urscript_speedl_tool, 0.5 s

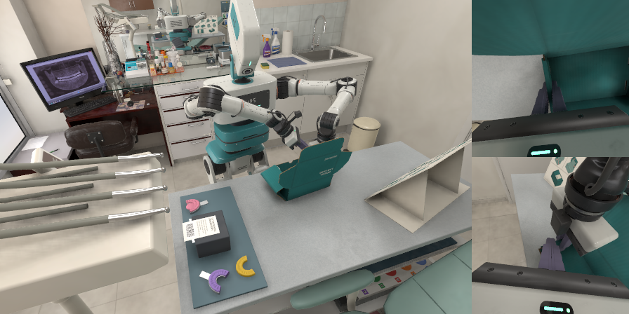R 320 649 912, 73 68 -10, -13 0 -99, 0. L 342 716 871, 0 100 0, -92 0 -38, 9. Base. Camera 742, -3 58 82, 100 4 0

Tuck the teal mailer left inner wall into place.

speedl(in_tool([-0.007, 0.000, 0.007, 0.00, 0.00, 0.00]), a=5) # right
rq_move(246) # right
speedl(in_tool([-0.001, 0.000, 0.014, -0.01, 0.00, 0.00]), a=5) # left
rq_move(238) # left
set_base([0.000, 0.000, 0.000])
